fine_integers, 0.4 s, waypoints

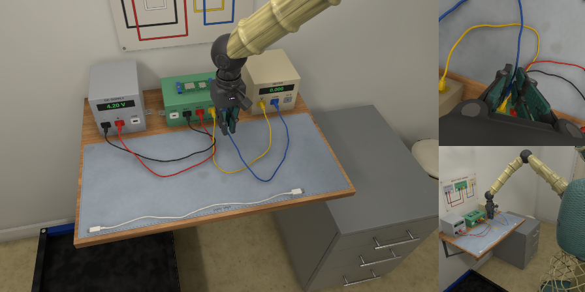R 742 -430 89, -1 1 -100, 43 90 1, 10. Camera 289 66 755, 46 -48 -75, -71 -70 1
74193,-42991,8897,-6878,-30574,-114,1033

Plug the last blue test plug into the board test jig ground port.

76763,-47244,5853,-8845,-30129,-21,23
